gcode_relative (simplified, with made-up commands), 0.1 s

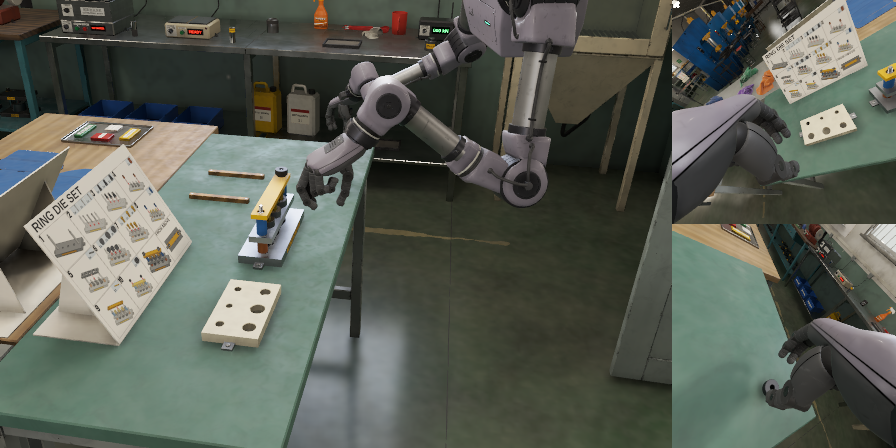R 317 -611 108, 0 0 -100, 55 -84 0, 51, tips 15 14 125, 23 80 125, 5 80 126, -11 40 66, -27 38 60. L 438 310 314, 0 0 -100, -100 0 0, 36, tips 15 -21 124, 23 -72 125, 5 -72 126, -11 -40 66, -27 -37 59. Base. Camera 537 1409 869, -9 -87 -48, -100 10 2

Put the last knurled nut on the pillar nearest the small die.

T1 G91 G1 X-3.9 Y-7.1 Z-14.3 A0.1 B0.0 C-0.8 S51.3
T2 G91 G1 X0.0 Y0.0 Z0.0 A0.0 B0.0 C0.0 S36.2
